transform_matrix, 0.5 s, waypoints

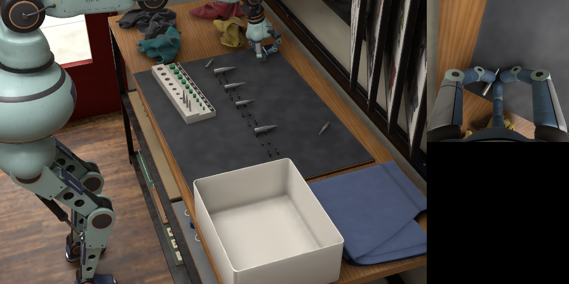R 745 45 13, 24 -3 -97, -96 12 -24, 11, tips 0 -13 131, 12 6 131, -11 7 131. Base. Camera -51 -1704 1151, 25 74 -62, 94 -34 -3
matrix: -0.122 -0.964 0.236 0.745 -0.993 0.119 -0.026 0.045 -0.003 -0.238 -0.971 0.013; gripper: 0.011; thumb: 0.000 -0.013 0.131; index: 0.012 0.006 0.131; middle: -0.011 0.007 0.131
base: 0.000 0.000 0.000

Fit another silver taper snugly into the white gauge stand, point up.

matrix: -0.121 -0.964 0.236 0.745 -0.993 0.120 -0.019 0.045 -0.010 -0.236 -0.972 0.011; gripper: 0.003; thumb: 0.000 -0.015 0.132; index: 0.005 0.003 0.132; middle: -0.005 0.002 0.133
